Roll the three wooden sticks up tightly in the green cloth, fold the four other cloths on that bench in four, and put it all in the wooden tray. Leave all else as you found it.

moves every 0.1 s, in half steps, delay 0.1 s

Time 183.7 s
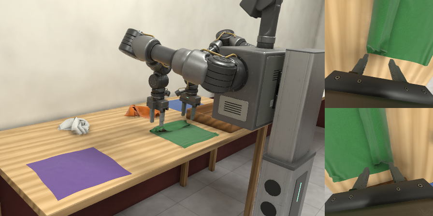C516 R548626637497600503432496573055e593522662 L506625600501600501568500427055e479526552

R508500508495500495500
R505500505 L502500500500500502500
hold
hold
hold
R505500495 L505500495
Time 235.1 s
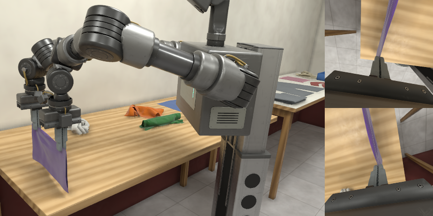C516 R399602502500600500425500433002e454522538 L433602463500600500575500566002e473511421

hold
hold
hold
hold
hold
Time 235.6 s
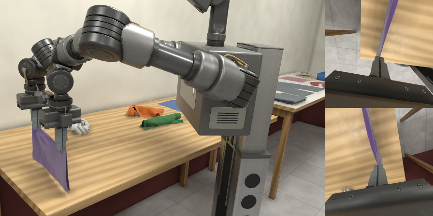C516 R399602502500600500425500433002e454522538 L433602463500600500575500566002e473511421

hold
hold
hold
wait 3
R501502502 L501502502
R503506505498502501500 L503504505498500501500
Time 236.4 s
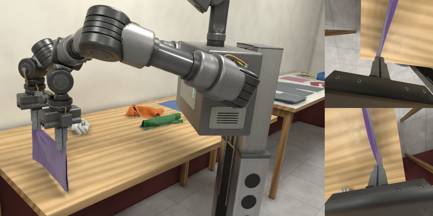C516 R399602503500600500425500433002e454522538 L433602463500600500575500566002e473511421

R508512510495502503500 L508510508497500505500
R511516513494500507500 L512514511494500507500
R513518515492500508500 L515518514494500509500
R515520516492500508500 L517520516492500508500
R517522516492500508500 L517524516492500508500
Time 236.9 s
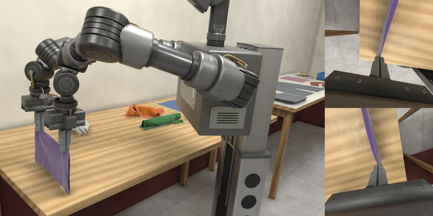C516 R401605505496600496425494434002e450519549 L435605465495600496575506566002e472512423

R517522514492500508500 L517524514492500508500
R517522514492500508500 L517524514492500508500
R519522515492500506500 L519524515492500506500
R519524515492500506500 L519524515494500507500
R517524514492500506500 L519524515494500507500
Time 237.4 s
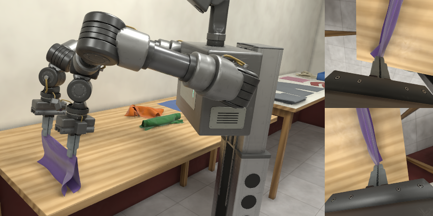C516 R405611509489599490426485435002e446519564 L439611469488599490574516565002e470515428

R517524514494500509500 L517522514494500509500
R517524514494500509500 L517524514492500508500
R519524517494500507500 L517524514492500508500
R519524517492500506500 L517524516494500507500
R517524514492500506500 L517522514494500507500e491510535
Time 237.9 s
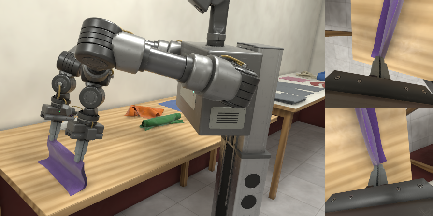C516 R410618513482597483427475436002e444522576 L444618474481597483572525564002e467519436

R517524514494500509500 L517522514492500506500e492508543
R517522514494500509500 L517524514492500508500
R519522515494500509500 L517524514494500509500
R519522517492500508500 L519522517494500509500
R519522517492500508500 L519520517492500508500e496508559
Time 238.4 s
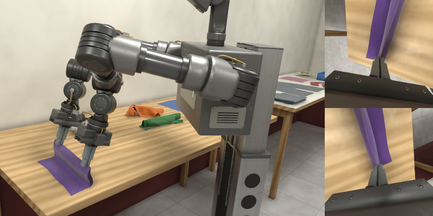C516 R414623516475594478429467438002e443525583 L448623477475594478571533563002e465522444

R519520517492500508500 L519520517492500508500e500496568
R519520517492500508500 L519520517492500508500e501498564
R519520517492500508500 L519520515491500510500
R519520515491500510500 L521520515491500510500
R519520515491500510500 L520520517492500508500
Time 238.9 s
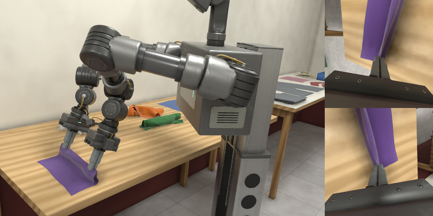C516 R418628520469591471432458440002e443530591 L453628481468590472568543560002e465523459

R519520517494500509500 L520518517492500508500
R519516517494500507500 L519516517494500509500
R519516515494500507500 L519514517494500507500
R516510512 L516512512
R512508511497500503500 L512508509497500503500
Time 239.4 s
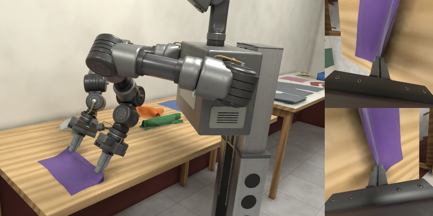C516 R423633524462586466435449443002e444536599 L457633486462586466564551557002e466530473

R509506506 L507504506
R507504504500500502516 L507502504500500502516
hold
R502496500 L502498500
R500494500 L500496500
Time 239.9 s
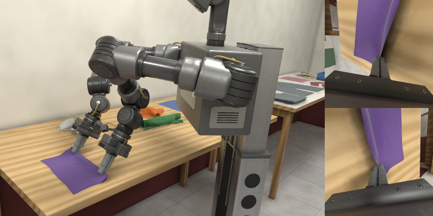C516 R425634526460585465436447444008e444538602 L459634487460585465563553556007e466531477

R502492500 L501492502
R503486503 L503486503
R505480505500500500503 L505480503
R505478505 L505482503
R507480504500500500508 L505486503500500500505
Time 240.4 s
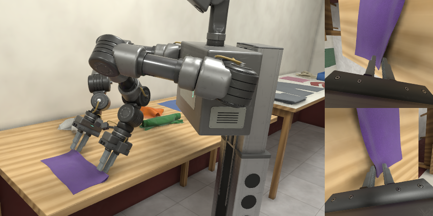C516 R426632527460585465436447444021e444536603 L460632488460585465563553557018e467529477

R511474507500502498500 L507484506
R514466510499508496500 L510478509498500500511e510468519
R511466505498516491500 L514470512500500498500e514460520
R505472497499524485504 L517466508501502496500
R499482487500530482500 L513466499506504493500
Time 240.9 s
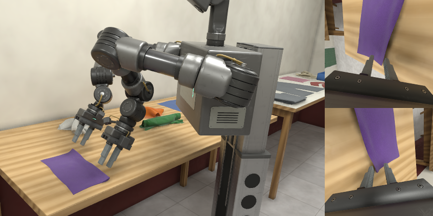C516 R428625529461586466432449448029e445529603 L462626489461585465564553556029e468523480

R496488483500532482500 L506470483507506489504
R494490482498532481500 L500472473510508486500
R496488485498530481500 L499476471510508484500
R496488485498530481500 L499478471511508482500
R496488485498530483503 L499478471511508482503
